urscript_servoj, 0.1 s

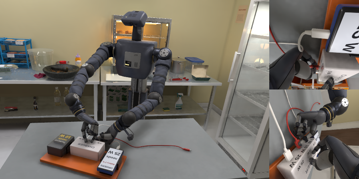R joints 73 2 -82 22 -55 51 58, 733 7 87, 55 18 -81, -31 95 0, 4, tips 14 33 123, 16 59 124, 6 44 71, -10 41 63, -22 40 57. L joints 39 1 -17 55 52 -67 145, 686 9 42, 61 -78 -15, 34 9 94, 0, tips 7 -39 122, 16 -54 126, 6 -46 62, -10 -43 56, -22 -42 51. Torso joints 771. Base. Camera 1413 431 666, -89 -27 -35, -31 95 6
servoj([1.2704, 0.0262, -1.4323, 0.3863, -0.9656, 0.8970, 1.0114]) # right
rq_move(246) # right
set_thumb([0.014, 0.033, 0.123]) # right
set_index([0.016, 0.059, 0.124]) # right
set_middle([0.006, 0.044, 0.071]) # right
set_ring([-0.010, 0.041, 0.063]) # right
set_little([-0.022, 0.040, 0.057]) # right
servoj([0.6790, 0.0252, -0.3011, 0.9679, 0.9046, -1.1653, 2.5232]) # left
rq_move(255) # left
set_thumb([0.007, -0.039, 0.122]) # left
set_index([0.016, -0.054, 0.126]) # left
set_middle([0.006, -0.046, 0.062]) # left
set_ring([-0.010, -0.043, 0.056]) # left
set_little([-0.022, -0.042, 0.051]) # left
set_torso([0.771])
set_base([0.000, 0.000, 0.0000])

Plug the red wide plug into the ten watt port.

servoj([1.2723, -0.0849, -1.3986, 0.1512, -0.9368, 0.9702, 0.8923]) # right
rq_move(236) # right
set_thumb([0.015, 0.031, 0.124]) # right
set_index([0.016, 0.063, 0.126]) # right
set_middle([0.006, 0.044, 0.072]) # right
set_little([-0.021, 0.040, 0.057]) # right
servoj([0.7345, 0.0087, -0.2986, 0.8874, 0.9069, -1.1631, 2.5229]) # left
set_thumb([0.018, -0.062, 0.112]) # left
set_index([0.023, -0.022, 0.110]) # left
set_little([-0.021, -0.041, 0.051]) # left
set_base([0.000, 0.000, 0.0005])
